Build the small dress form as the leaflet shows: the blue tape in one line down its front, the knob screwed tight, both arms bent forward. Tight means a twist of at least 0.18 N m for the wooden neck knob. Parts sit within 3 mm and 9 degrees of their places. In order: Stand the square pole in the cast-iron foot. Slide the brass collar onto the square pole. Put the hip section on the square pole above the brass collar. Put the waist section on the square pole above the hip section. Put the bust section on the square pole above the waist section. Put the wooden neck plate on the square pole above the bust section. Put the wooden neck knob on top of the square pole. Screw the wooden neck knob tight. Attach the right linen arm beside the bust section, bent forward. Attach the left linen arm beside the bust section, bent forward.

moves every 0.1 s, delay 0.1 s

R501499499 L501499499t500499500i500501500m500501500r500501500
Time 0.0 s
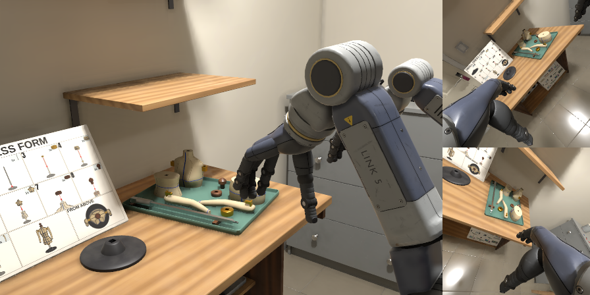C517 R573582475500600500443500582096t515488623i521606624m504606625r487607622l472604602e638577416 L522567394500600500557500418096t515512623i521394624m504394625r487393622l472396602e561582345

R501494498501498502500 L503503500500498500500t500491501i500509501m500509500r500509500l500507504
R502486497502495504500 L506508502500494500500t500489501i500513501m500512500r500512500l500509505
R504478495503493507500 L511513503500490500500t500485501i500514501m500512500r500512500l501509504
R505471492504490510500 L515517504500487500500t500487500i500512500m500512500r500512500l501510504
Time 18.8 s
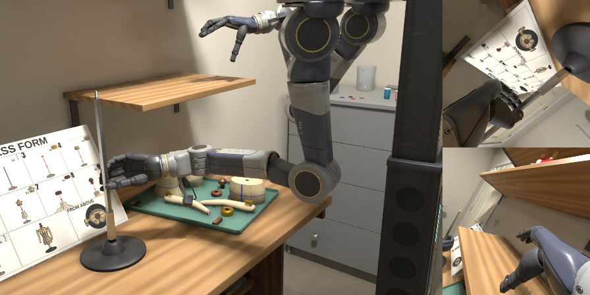C517 R498522580439574473426434488096t515488623i521606624m504606625r487607622l472604602e565571574 L431594479435501424575490435005t514466624i521445626m504446625r487447622l473449609e549583459

L501507500
hold
L501501499
Lt504486496i499509496m500502499
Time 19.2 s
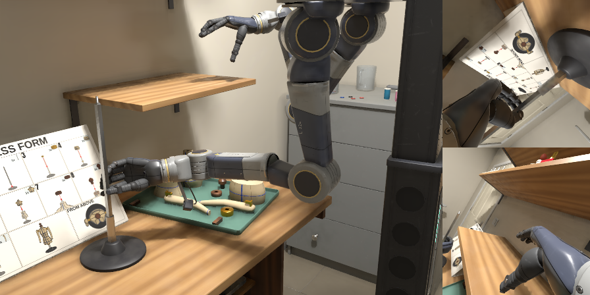C517 R498522580439574473426434488096t515488623i521606624m504606625r487607622l472604602e565571574 L431596479435501424575490435005t514466624i521445626m504446625r487447622l473449609e549583459

hold
hold
L501503500
L501507500
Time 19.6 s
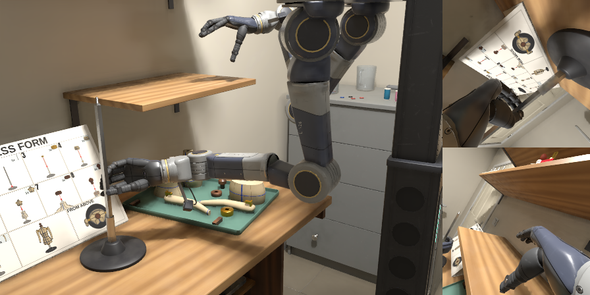C517 R498522580439574473426434488096t515488623i521606624m504606625r487607622l472604602e565571574 L431597479435501424575490435005t515466624i521445626m504446625r487447622l473449609e549583459

L501508500
L501507499
L501504499
hold
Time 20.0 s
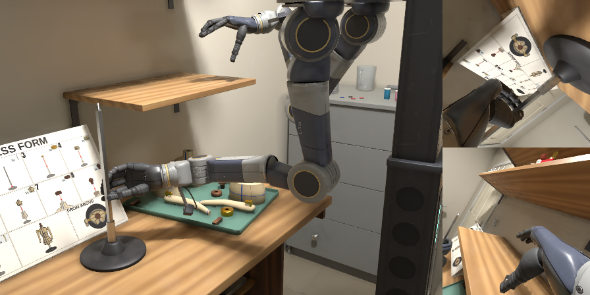C517 R498522580439574473426434488096t515488623i521606624m504606625r487607622l472604602e565571574 L431600479435501424575490435005t515466624i521445626m504446625r487447622l473449609e548583459

hold
Lt501493498i500505498m500501499r500501500
Lt501500500i500501500m500501500r500500501
Lt500502500i500499500m500498500r500498500l500498500
Lt500503500i500497500m500497500r500497500l500497500
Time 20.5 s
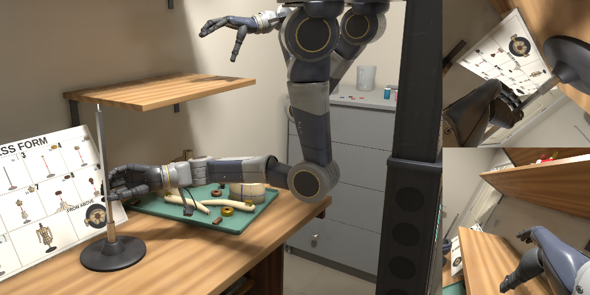C517 R498522580439574473426434488096t515488623i521606624m504606625r487607622l472604602e565571574 L431600479435501424575490435008t515468625i521444626m504445626r487447623l473449609e548583459

Lt500503500i500496500m500495500r500495499l500495500
Lt500507500i500490500m500490500r501492499l499489500
Lt500505500i500490500m500490500r500488500l500488500
Lr500491500
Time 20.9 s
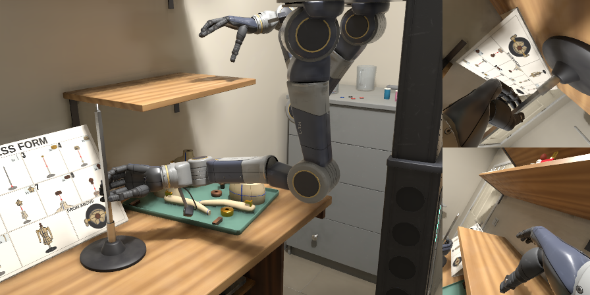C517 R498522580439574473426434488096t515488623i521606624m504606625r487607622l472604602e565571574 L431601479435501424575490435022t515473625i521436626m504436625r488439621l472439609e548583459

Lr500493500l500491500
hold
Lr500499500
Li500501500
